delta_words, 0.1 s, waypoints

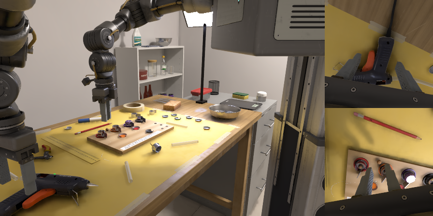R -216 285 860, 0 100 0, 19 0 98, 26. L -310 292 437, 0 100 0, -90 0 44, 75. Base. Camera 357, 0 28 96, 100 0 0

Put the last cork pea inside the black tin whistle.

R down 34 away 2 ccw 5 open 1 L right 0 B501500500
